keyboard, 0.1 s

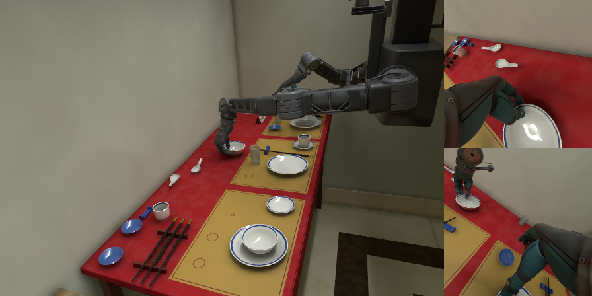R 291 498 1502, 0 100 0, -93 0 38, 96, tips 15 -12 123, 21 106 124, 4 106 125, -13 107 122. L -44 638 1280, 28 93 23, 73 -36 58, 0, tips 17 -41 123, 27 -51 124, 4 -53 125, -13 -49 122. Base. Camera 1435, -5 44 90, 99 11 0

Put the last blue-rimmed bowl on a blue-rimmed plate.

L> r14 i1 l2 thumb -1 4 3 index 0 -3 1 middle 0 -1 1 ring 0 2 -1
